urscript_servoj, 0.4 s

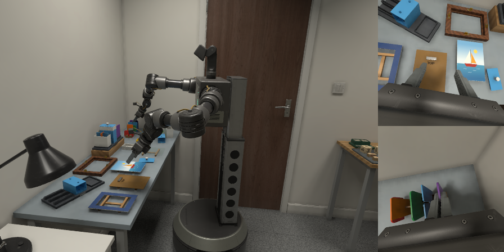R joints 97 0 124 87 51 -26 10, 638 -496 844, 57 -6 -82, -10 -99 1, 4. L joints 70 74 -81 128 -54 -29 -64, 490 376 885, 55 -15 -82, -26 -96 0, 67. Torso joints 699. Base. Camera 256 1539 1397, -5 -96 -28, -100 4 3
servoj([1.6896, -0.0068, 2.1579, 1.5170, 0.8856, -0.4545, 0.1675]) # right
rq_move(247) # right
servoj([1.2244, 1.2904, -1.4075, 2.2267, -0.9428, -0.5106, -1.1100]) # left
rq_move(100) # left
set_torso([0.699])
set_base([0.000, 0.000, 0.0000])

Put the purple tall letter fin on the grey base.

servoj([1.7243, -0.0156, 2.1362, 1.5433, 0.9151, -0.4369, 0.1513]) # right
rq_move(255) # right
servoj([1.2236, 1.2923, -1.4075, 2.2277, -0.9411, -0.5105, -1.1112]) # left
